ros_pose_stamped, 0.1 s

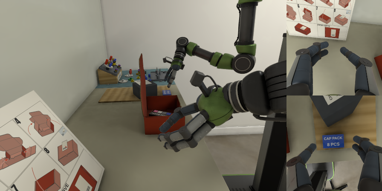R 427 -312 84, 42 0 -91, 0 -100 0, 95, tips 0 -57 145, 12 56 147, -12 56 147. L 504 392 183, 85 0 -53, 0 -100 0, 30, tips 0 24 145, 12 -23 146, -12 -23 146. Base. Camera 536 726 399, 4 -93 -35, -100 -2 -6
right_pose: {position: {x: 0.4267, y: -0.3117, z: 0.0844}, orientation: {x: 0.977, y: -0.002, z: 0.213, w: 0.001}}
right_gripper: {position: 0.0953}
right_thumb: {thumb_x: 0.0000, thumb_y: -0.0568, thumb_z: 0.1454}
right_index: {index_x: 0.0115, index_y: 0.0556, index_z: 0.1469}
right_middle: {middle_x: -0.0115, middle_y: 0.0556, middle_z: 0.1469}
left_pose: {position: {x: 0.5043, y: 0.3924, z: 0.1829}, orientation: {x: -0.876, y: -0.001, z: -0.483, w: 0.000}}
left_gripper: {position: 0.0298}
left_thumb: {thumb_x: 0.0000, thumb_y: 0.0241, thumb_z: 0.1451}
left_index: {index_x: 0.0115, index_y: -0.0227, index_z: 0.1463}
left_middle: {middle_x: -0.0115, middle_y: -0.0230, middle_z: 0.1465}
base: {forward: 0.0000, left: 0.0000, turn_left: 0.000}

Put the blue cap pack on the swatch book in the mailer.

right_pose: {position: {x: 0.4336, y: -0.3069, z: 0.0522}, orientation: {x: 0.993, y: -0.010, z: 0.121, w: 0.004}}
right_gripper: {position: 0.0955}
right_thumb: {thumb_x: 0.0000, thumb_y: -0.0575, thumb_z: 0.1452}
right_index: {index_x: 0.0115, index_y: 0.0555, index_z: 0.1468}
right_middle: {middle_x: -0.0115, middle_y: 0.0555, middle_z: 0.1468}
left_pose: {position: {x: 0.5047, y: 0.3922, z: 0.1829}, orientation: {x: -0.876, y: -0.001, z: -0.483, w: 0.000}}
left_thumb: {thumb_x: 0.0000, thumb_y: 0.0233, thumb_z: 0.1455}
left_index: {index_x: 0.0115, index_y: -0.0230, index_z: 0.1459}
left_middle: {middle_x: -0.0115, middle_y: -0.0231, middle_z: 0.1464}
